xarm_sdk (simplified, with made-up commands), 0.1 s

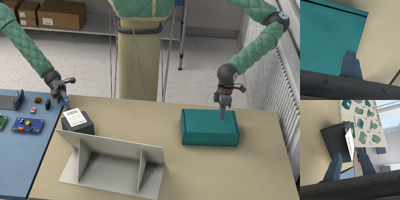R 598 -400 932, 90 43 -11, 9 5 99, 36. L 790 308 998, 23 -2 -97, 97 -10 23, 0. Base. Camera 2065 -174 2147, -77 9 -63, 9 100 4
right.set_servo_cartesian([598.2, -399.6, 932.0, 96.1, 0.3, 115.7])
right.set_gripper_position(278)
left.set_servo_cartesian([790.3, 308.1, 997.8, 166.5, -0.2, 84.0])
left.set_gripper_position(0)
base.move(0.0, 0.0, 0.0)

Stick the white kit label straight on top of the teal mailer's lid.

right.set_servo_cartesian([625.8, -387.5, 928.0, 96.1, 0.2, 115.7])
left.set_servo_cartesian([791.0, 308.1, 997.1, 166.6, -0.2, 84.0])
